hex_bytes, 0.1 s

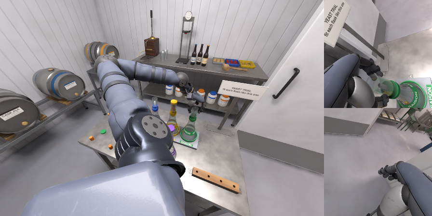R 496 353 -196, 0 100 0, 96 0 27, 96, tips 15 -12 123, 21 106 124, 4 106 125, -13 107 122, -28 104 102. L 193 432 470, 0 100 0, -99 0 -11, 37, tips 15 -20 124, 23 -71 125, 5 -72 124, -10 -43 56, -21 -41 51. Head 75 41. Camera 694, 0 66 75, 100 0 0

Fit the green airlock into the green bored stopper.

7FF8008008008008000008008008008008008008008008008008008008008008008007FF80080080080083D7FF7F180880080E80780780F80780080881D80680D817800800
